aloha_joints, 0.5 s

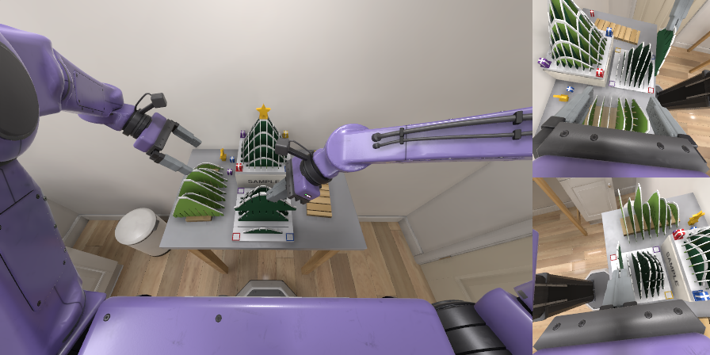R joints 158 33 37 134 -3 -33 132, 348 -16 1108, 1 61 -79, 100 -1 0, 1. L joints 156 -12 -24 109 88 -98 74, 461 213 1133, 0 -65 -76, -100 0 0, 94. Torso joints 796. Base. Head 0 54. Camera 122 1 1502, 58 0 -81, 1 -100 0
[2.716, -0.210, -0.427, 1.902, 1.530, -1.713, 1.286, 1.00, 2.756, 0.575, 0.642, 2.336, -0.048, -0.575, 2.299, 0.02, 0.796, 0.000, 0.000, 0.000, 0.006, 0.951]

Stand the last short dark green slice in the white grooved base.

[2.717, -0.210, -0.427, 1.904, 1.530, -1.714, 1.285, 1.00, 2.452, 0.455, 0.585, 2.352, -0.196, -0.213, 2.066, 0.00, 0.796, 0.000, 0.000, 0.000, 0.008, 0.949]
